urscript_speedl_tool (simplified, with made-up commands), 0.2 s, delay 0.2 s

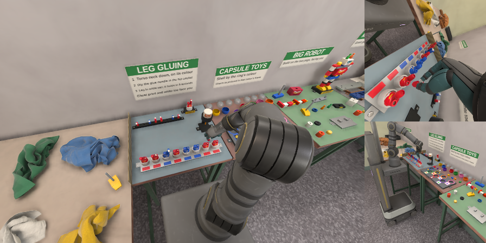R 131 534 376, -9 95 30, -97 -1 -25, 1, tips 13 28 105, 14 47 106, 5 37 57. Base. Head -15 48. Camera 1442, 0 74 67, 100 0 0

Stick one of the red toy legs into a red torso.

speedl(in_tool([0.006, -0.001, 0.023, 0.00, 0.00, 0.00]), a=5)
rq_move(255)
set_thumb([0.000, 0.000, 0.000])
set_index([0.000, 0.000, 0.000])
set_middle([0.000, 0.000, 0.000])
set_base([0.000, 0.000, 0.00])
set_head([0.00, 0.00])
